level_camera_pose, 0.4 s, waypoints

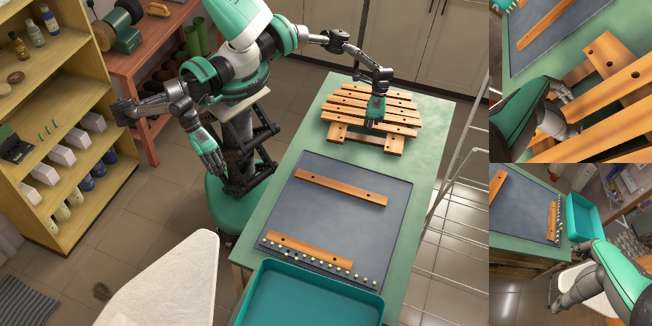R -183 1178 987, 0 100 0, 66 0 -75, 96, tips 15 -12 123, 21 106 124, 4 106 125, -12 107 122, -28 104 102. L 453 1403 1359, 7 97 21, 31 -23 93, 45, tips 15 -17 124, 23 -77 125, 6 -77 125, -10 -41 65, -21 -39 59. Base. Camera 1449, -5 77 63, 100 6 0
R454794497500600500566500425096t500500500i500500500m500500500r500500500l500500500 L613851590507597521531477593045t500500500i500500500m500500500r500500500l500500500 B500500500

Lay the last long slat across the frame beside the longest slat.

L614851591507597521531477593045t499500500i501500500m501500500
